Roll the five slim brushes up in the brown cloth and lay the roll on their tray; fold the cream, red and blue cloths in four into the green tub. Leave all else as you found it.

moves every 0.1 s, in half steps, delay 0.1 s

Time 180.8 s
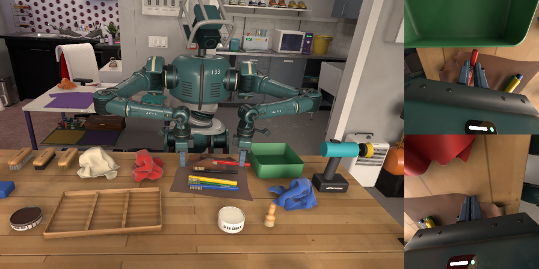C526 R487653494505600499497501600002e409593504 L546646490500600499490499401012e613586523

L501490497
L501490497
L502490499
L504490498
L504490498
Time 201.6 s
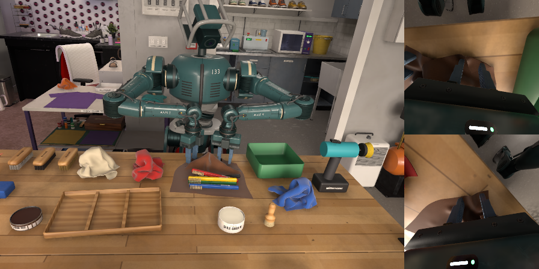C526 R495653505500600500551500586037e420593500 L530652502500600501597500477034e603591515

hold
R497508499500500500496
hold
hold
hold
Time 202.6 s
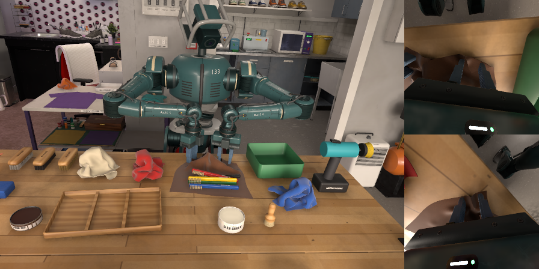C526 R495653505501600500551499586030e420593500 L530652502500600501597500477034e603591515

hold
hold
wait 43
R499508498501500502496
hold
hold
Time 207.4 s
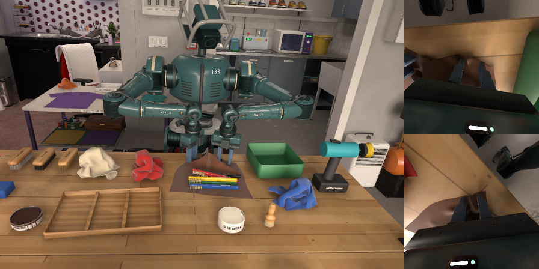C526 R495653504500600501551499586026e420593500 L530652502500600501597500477034e603591515

R498508501
R498508501498502501496
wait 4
R497506499
hold
R497508499
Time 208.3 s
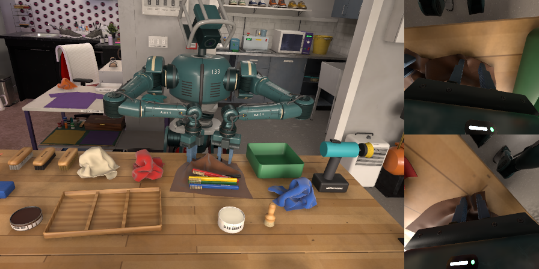C526 R495653505500600500552500586022e420593500 L530652502500600501597500477034e603591515

R497508499500500500496
hold
hold
hold
R500508500501500502496
hold
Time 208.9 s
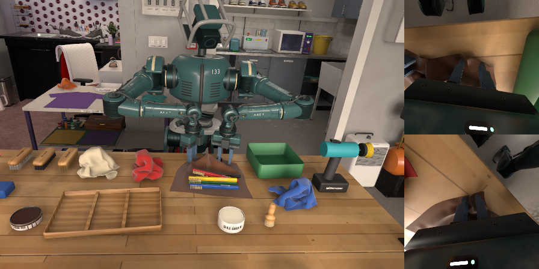C526 R495653505501600500552499586019e420593500 L530652502500600501597500477034e603591515

R497508499
hold
R497508499498500501496
hold
hold
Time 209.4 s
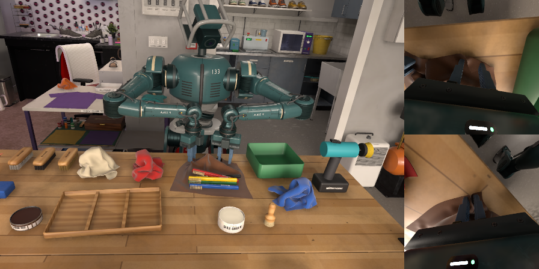C526 R495653505500600500552500586012e420593500 L530652502500600501597500477034e603591515

hold
R497508499501500502497
hold
hold
hold
R499506498500500500497
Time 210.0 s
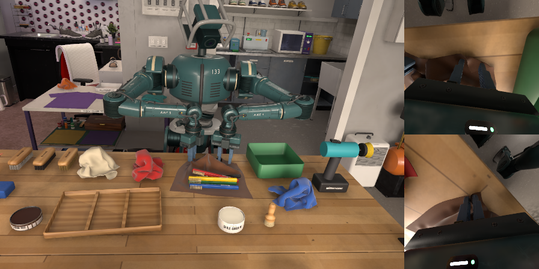C526 R495653505500600500551500586008e420593500 L530652502500600501597500477034e603591515

hold
R498508501500500500505
hold
R498508501501500502495
hold
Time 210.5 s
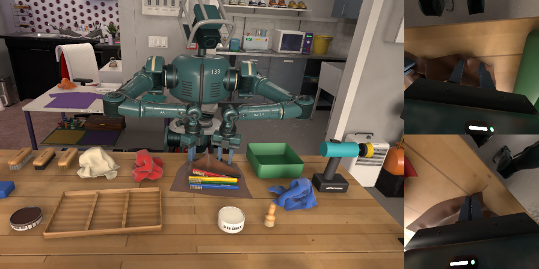C526 R495653505501600500551500586004e420593500 L530652502500600501597500477034e603591515

hold
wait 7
L500500500500500500493
L502500499
hold
hold
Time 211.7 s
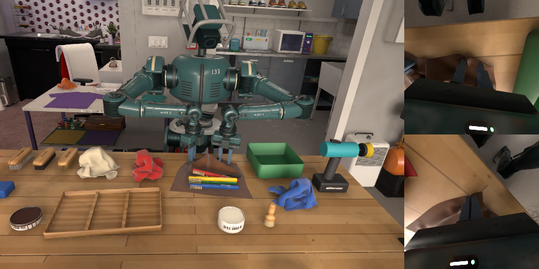C526 R495653505500600500551500586002e420593500 L530652502500600501597500477027e604591515

L500500500500500500495
hold
L502500499
hold
hold
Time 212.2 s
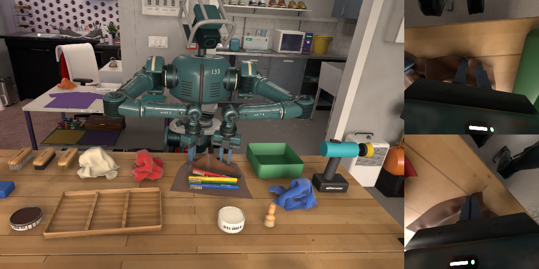C526 R495653505500600500551500586002e420593500 L530652502500600501597500477022e604591516

hold
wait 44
L499500498500500500494
hold
L502500499
hold
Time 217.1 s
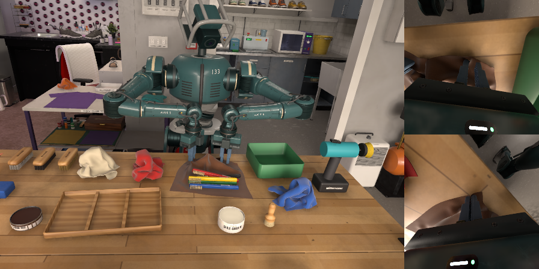C526 R495653505500600500551500586002e420593500 L530652502500600501597500477016e604591516

hold
L500502500500500500495
hold
L502500499
L502500499500500500497
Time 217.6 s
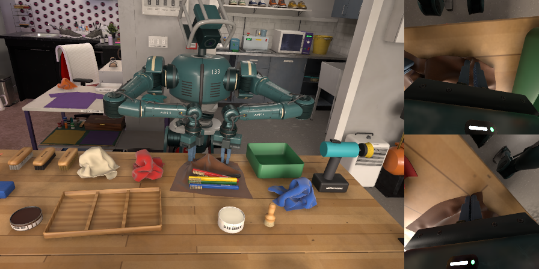C526 R495653505500600500551500586002e420593500 L530652502500600500597500477011e604591516

hold
L502500499500500500495
hold
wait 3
L502502499
hold
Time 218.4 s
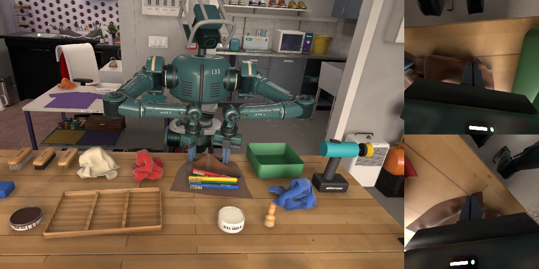C526 R495653505500600500551500586002e420593500 L531652502500600500597500477002e604591516

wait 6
L499502498
hold
hold
R496502500500498500500 L503494501500498500500
R494494501500496500500 L503488503
R492488501498494501500 L503482503500496500500
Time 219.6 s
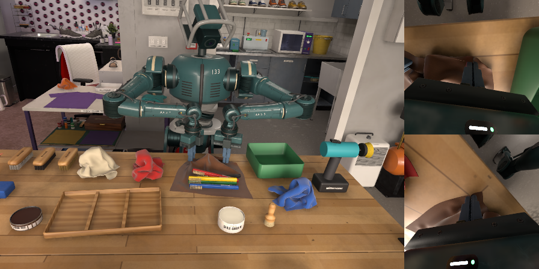C526 R495653505500600500550500586002e420593500 L531651502500600500598500478002e605591516

R493482503498494501500 L506478504499494498500
R491484504500492500500 L507480506500494500500
R490488502500490500500 L507484506500494500500
R488492503500488500500 L510490507500494500500
R486496504500486500500 L510494509500494500500
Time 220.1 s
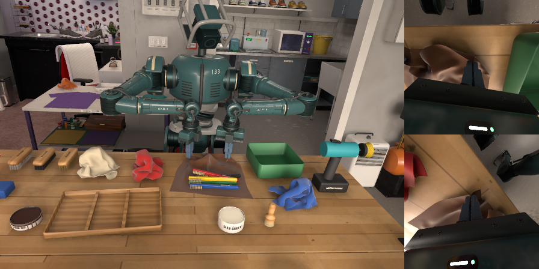C526 R492649505500600499543501590002e417591501 L533646504500600500599500483002e606588517

R485498505500484500500 L514496511500494500500
R485498505501482502500 L515496513500494500500
R484498507501480502500 L516496512500494500500
R484500507500478500500 L517496514500494500500
R484500507500480500500 L517498514500494500500
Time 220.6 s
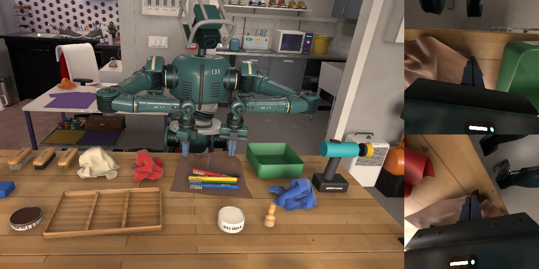C526 R488648507500600499528501596002e413590502 L537645507500600500599500489002e610588521

R484500507500480500500 L517498514500494500500
R485500506500482500500 L516498512502492499500
R487500506502484499500 L512500512502494499500
R489502505501486502500 L511504510500494500500
R492504506501488502500 L509506511500494500500e508496509
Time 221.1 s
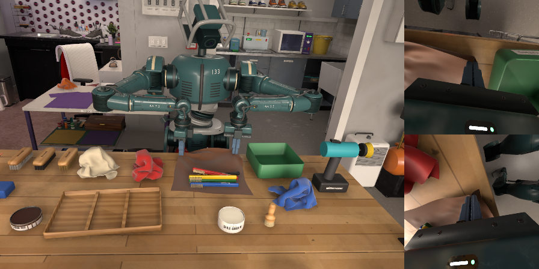C526 R484648508500600500511500599002e409589504 L541645510500600500600500495002e614587525

R493508505500488500500 L507510512500494500500
R493510505500488500500 L507514510500492500500
R493512505500490500500 L508516509500492500500
R495512502500492500500 L508516509500494500500
R495510502500494500500 L506516508500496500500
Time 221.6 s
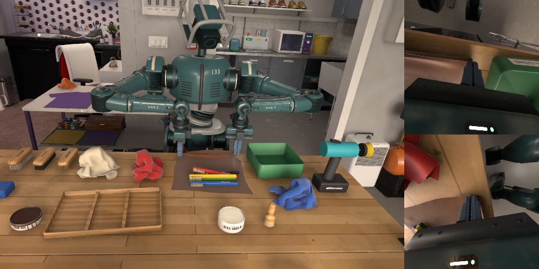C526 R482651510500600500500500600002e407590505 L543648513499600500600501501002e617588527

R495508502501494502500 L505512507501496497500
hold
hold
hold
L503504501
L503506501
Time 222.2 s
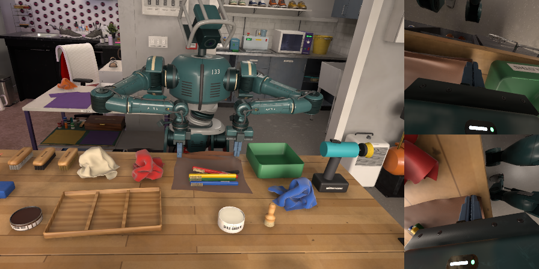C526 R482652510500600500497500600002e407591505 L543650514500600500600500504002e617589528

R498500501 L501506502
R498500501498500501510 L501506502500500500510
hold
hold
hold
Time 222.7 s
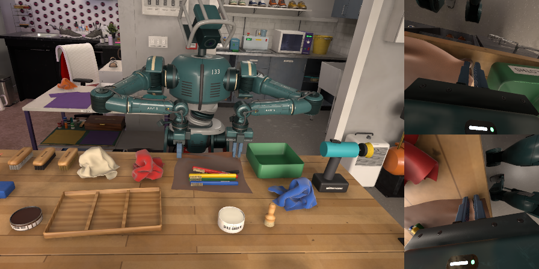C526 R482652511500600499497501600012e407591505 L543651515500600500600500504012e617590528

R500500500500500500512 L500500500500500500512
hold
hold
hold
R502498499
R502490499 L501490497
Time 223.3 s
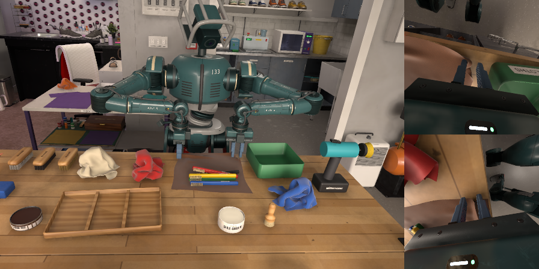C526 R482652511500600499497501600024e407591505 L543651515500600500600500504024e617590528

R499482498 L503480497
R499472498 L504470494
R500466496 L503464492
R501464493 L504466489
R501466493500502500503 L504476489500500500496
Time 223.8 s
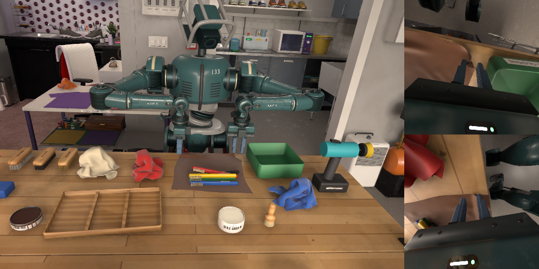C526 R482645510500600499497501600024e407588505 L544644513500600500600500504024e618587529

R500472489500504500500e497476499 L505488481500498500500
R501476482500508500503 L505498472499496498495
R502480475500516500500 L505502461499492498500
R502480469500522500503 L504504450500488500496e494496492
R501480462500528500500 L504506444500486500500e490492487
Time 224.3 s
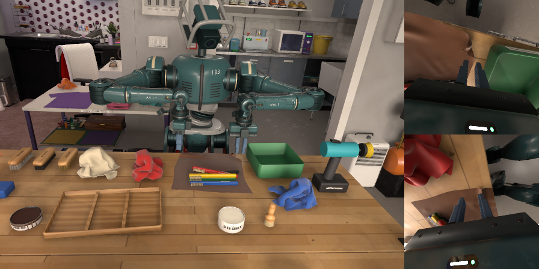C526 R482638505500600499506501600033e407583505 L546642506500600500600500508012e617586528

R503482457500532500504 L505506441500484500497e487500486
R502484455500536500500 L506504443498484501500e485504487
R502486455500536500503 L505506447498486501500e488500488
R501492458500534500500 L503508457500490500500
R502494460500532500500 L501508467500494500500
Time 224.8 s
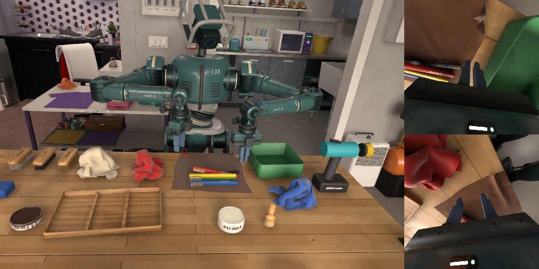C526 R483634493500600500537500593040e408580504 L547644491500600500598500522008e614585525

R504496463500530500500 L502512479
R503498468500528500504 L503518488498500501503
R502500471498528501500 L502524490498500501503
R502502471498526501500 L501528493500500500503
R502500471500526500500 L499524494500500500496
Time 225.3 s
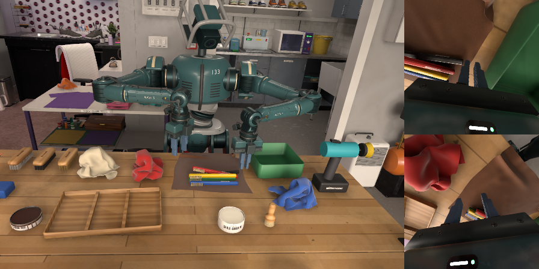C526 R483633484499600500560500580044e411580503 L547648486500600500597500524011e613587523

R503500472500526500500 L499518494
R503500472500526500500 L497508497
R502502471500524500503 L495502498
R502502471499522498500 L491500495
R502504471497522499500 L487500495
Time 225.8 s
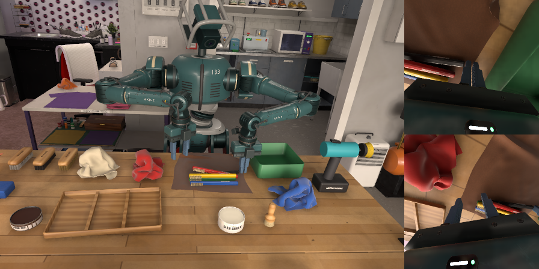C526 R484633476499600501579500562044e414581501 L547652485500600500597500524004e612589522

R503504472498522501500 L483500496
R503506472500522500503 L481500497
R503506472500522500500 L484500498
R501506473500520500500 L484500498
R502506475500520500500 L488498497
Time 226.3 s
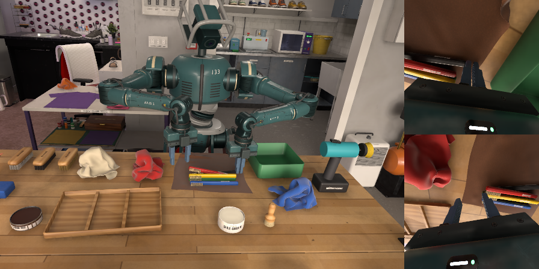C526 R485635468499600500590500544047e417582500 L542652484500600500597500524004e609590519

R503506477500520500500 L494498496500500500505
R503506477498520501500e511494495 L498490496500502500500
R503506477498520501500 L503480497500504500507
R502506479499520498500 L507470497500504500500
R503508481499520498500 L508464499500506500505
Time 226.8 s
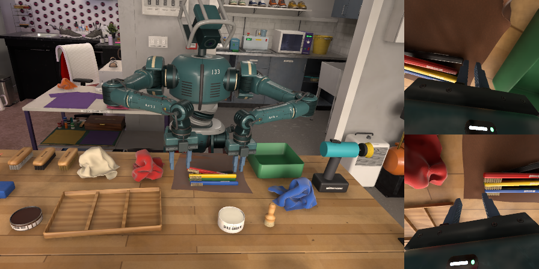C526 R486636461499600500597501526047e421581499 L541649483500600500598500522015e607589518

R501508482500518500500 L507466497500508500500
R502508484500514500500 L506474493500508500505
R501506488500510500500 L504486485500508500500
R500506491500508500500 L502492475500508500506
R501506493500508500500 L500496461500508500500
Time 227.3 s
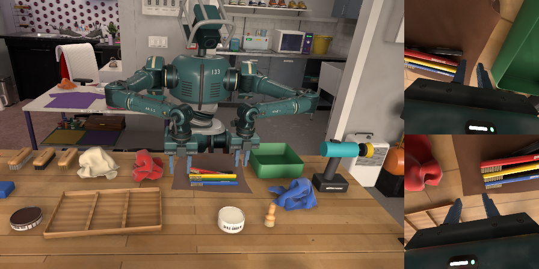C526 R486638457500600501599500512047e423583498 L543642480500600500599500515029e608586519

R501506493500508500500 L501498447500508500505
R501506493500506500500 L501498438500508500500e470490476
R500506496498506501500 L502498434499508498505
R500504496 L502498434499508498500
R500504496500504500500 L501498438500508500505
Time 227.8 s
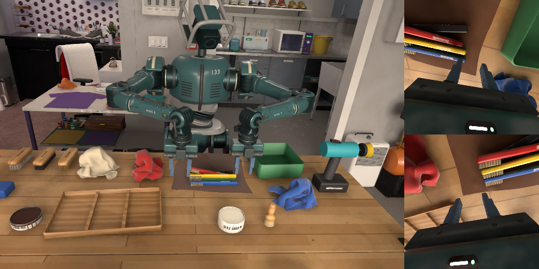C526 R487640456499600500600501506047e425584498 L543641466500600500600500508041e602584514

L502500449498506501500
R501502497500502500500 L503500462498504501500
R502500499500502500500 L502500479
hold
hold
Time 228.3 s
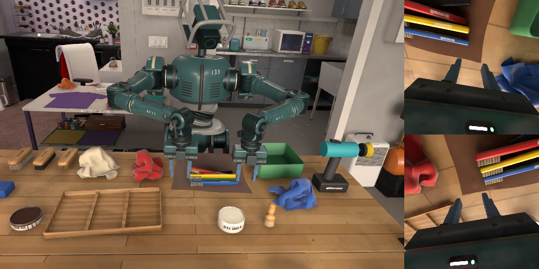C526 R487641455499600500600501503047e425584498 L544641454500600500600500503046e595585509

hold
R500510500 L499508498
R500520500500500500497 L499518498500500500497
R500528500 L501526497500500500497
R500530500499500498497 L500530496
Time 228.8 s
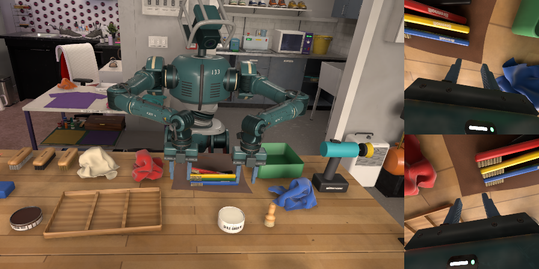C526 R487643455499600500600501503044e425585498 L544643454500600500600500503043e595585509

R500532500 L500530496
R500532500 L501530497
R501526502 L502526499
R500520500 L501518497
R500510500 L499510498
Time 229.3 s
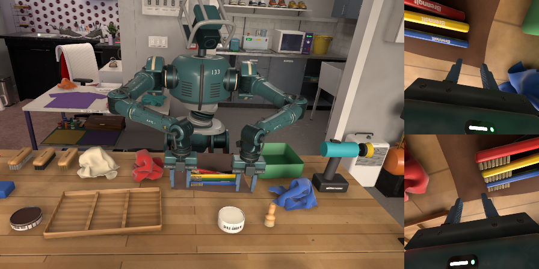C526 R487651455500600500600500503044e425590498 L544651453500600500600500503043e594589509

L500504500
hold
R500500500
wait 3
L500498500
hold
